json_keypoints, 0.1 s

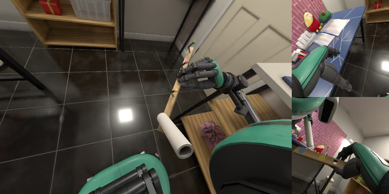R 391 -254 786, 32 85 -42, 11 41 91, 20, tips 15 29 125, 24 64 125, 6 64 125, -10 43 56, -22 42 51. L 253 463 978, 11 -18 -98, -82 -57 1, 96, tips 15 12 123, 21 -106 124, 4 -106 125, -13 -107 122, -28 -104 102. Base. Head -26 34. Camera 280 -39 990, 38 -36 -85, -38 -90 21
{"right": {"points": [352.1, -355.4, 837.2, 388.4, -262.0, 768.2, 392.9, -245.5, 804.5], "thumb": [14.6, 28.9, 124.5], "index": [23.8, 63.9, 124.8], "middle": [5.9, 64.2, 124.8], "ring": [-10.1, 43.2, 55.6], "little": [-21.9, 41.6, 50.9]}, "left": {"points": [239.9, 483.8, 1095.3, 205.1, 429.6, 978.6, 300.3, 495.9, 977.1], "thumb": [15.0, 12.0, 123.1], "index": [21.1, -105.7, 124.2], "middle": [4.0, -106.2, 125.3], "ring": [-12.6, -106.9, 121.5], "little": [-28.1, -104.4, 102.2]}, "base": [0.0, 0.0, 0.000], "head": [-0.453, 0.595]}

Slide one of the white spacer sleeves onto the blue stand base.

{"right": {"points": [350.8, -356.3, 844.0, 388.1, -259.3, 782.8, 390.8, -249.2, 805.5], "thumb": [18.8, 58.6, 113.3], "index": [21.6, 48.7, 119.2], "middle": [5.3, 50.2, 118.8], "ring": [-10.3, 43.5, 55.3], "little": [-21.4, 41.6, 50.9]}, "left": {"points": [239.9, 483.9, 1095.3, 205.0, 429.7, 978.6, 300.2, 496.0, 977.1]}, "base": [-0.2, 0.0, 0.000]}
